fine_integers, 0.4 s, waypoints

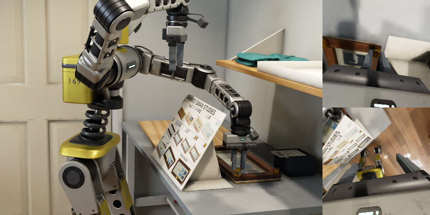R 303 -157 435, 0 0 -100, 0 -100 0, 110. L 508 16 62, 0 -1 -100, -92 -39 0, 21. Base. Camera 577 -1622 600, -21 96 -20, 98 22 3
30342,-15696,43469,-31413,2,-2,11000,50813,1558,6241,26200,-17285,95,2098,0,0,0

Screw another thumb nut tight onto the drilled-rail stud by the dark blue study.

30380,-15669,43457,-31411,1,-1,11000,50818,1538,5311,26191,-17289,114,1245,0,-6,-1
